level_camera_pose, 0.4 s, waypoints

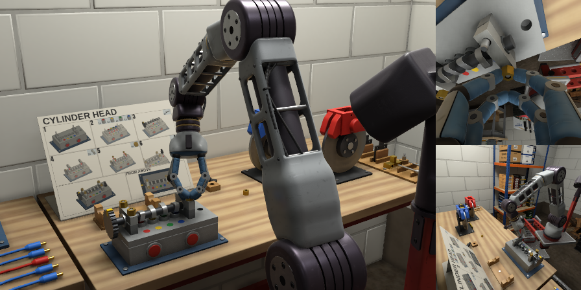R -70 453 1035, 3 88 -47, 100 1 9, 10, tips 18 -13 146, 18 13 146, -18 4 145, -18 -5 145. Base. Camera 591, 0 30 95, 100 1 0
R483613509503588453600501509010t500500500i500500500m500500500r500500500 B500500500

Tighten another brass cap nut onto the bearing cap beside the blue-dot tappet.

R479613510462588471561501421000t500533479i499456468m500458465r500541466
